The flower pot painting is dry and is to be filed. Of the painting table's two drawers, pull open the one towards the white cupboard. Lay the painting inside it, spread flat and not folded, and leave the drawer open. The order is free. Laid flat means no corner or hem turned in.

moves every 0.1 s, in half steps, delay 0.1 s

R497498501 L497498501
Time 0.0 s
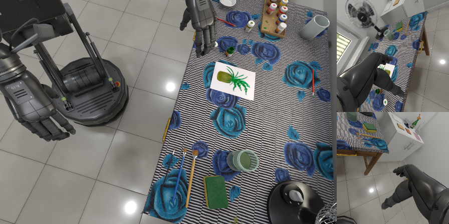C572 R436607280500600500549500413096t515488623i521606624m504606625r487607622l472604602e354557263 L525606346500600500451500587096t515512623i521394624m504394625r487393622l472396602e499603428

R497506501 L497506501
R498524499e507528493 L498522499502500501500e501530491
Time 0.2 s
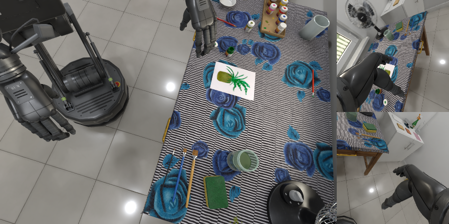C572 R436607280500600500549500413096t515488623i521606624m504606625r487607622l472604602e354557263 L525606346500600500451500587096t515512623i521394624m504394625r487393622l472396602e499603428

R498544499502500501500e511550486 L499542497e503556483
R499556497e514564481 L499554497e504572482
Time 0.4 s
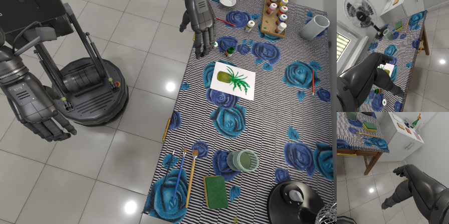C572 R436612280500600501549501413096t515488623i521606624m504606625r487607622l472604602e355562261 L525611346499600501451499587096t515512623i521394624m504394625r487393622l472396602e499608426

R501548498e516558482 L499546497e504572482
R498534503e516552482 L496534502e507566481
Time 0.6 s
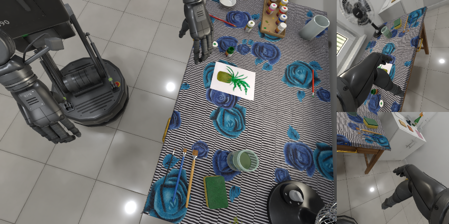C572 R436617280499600501549501413096t515488623i521606624m504606625r487607622l472604602e355565260 L526615345499600501451499587096t515512623i521394624m504394625r487393622l472396602e499612426

R494514506498500499500e513538487 L495516504498500499500e509550482
R495498504 L494498506
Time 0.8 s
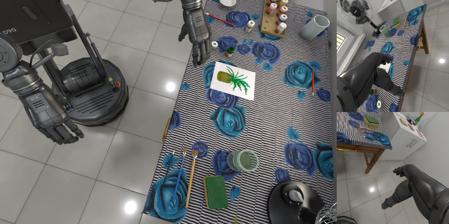C572 R436620280499600501549501413096t515488623i521606624m504606625r487607622l472604602e357570258 L526619345500600501451499587096t515512623i521394624m504394625r487393622l472396602e499619424

R496492502498500499500
hold
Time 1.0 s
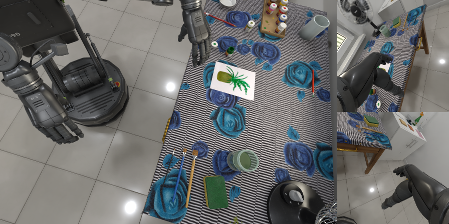C572 R436619280500600500549500413096t515488623i521606624m504606625r487607622l472604602e357572258 L525618346500600500451500587096t515512623i521394624m504394625r487393622l472396602e500622422

hold
hold
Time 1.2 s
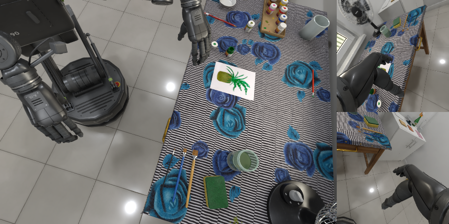C572 R436619281500600500549500413096t515488623i521606624m504606625r487607622l472604602e357572258 L525618346500600500451500587096t515512623i521394624m504394625r487393622l472396602e500622422

R504504500499494497500t500502501i500498501m500498500r500498500l500499501 L509502496500496500500t500498501i500502501m500502500r500502500l500501501
R511506502497488493500t500507501i500493501m500492500r500492500l500495503 L519504495500492500500t500493501i500507501m500508500r500508500l500505503
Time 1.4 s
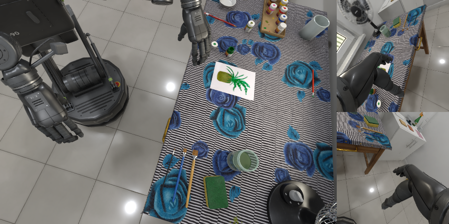C572 R436620280500600500549500413096t515488623i521606624m504606625r487607622l472604602e357572258 L525618346500600500451500587096t515512623i521394624m504394625r487393622l472396602e500622422

R517512503495478490500t500511501i500489501m500488500r500488500l500492504 L530506493502486501500t500489501i500511501m500512500r500512500l500508504
R524516503494470487500t500512500i500487500m500488500r500488500l501492504 L537506492501484503500t500487500i500513500m500512500r500512500l501508504
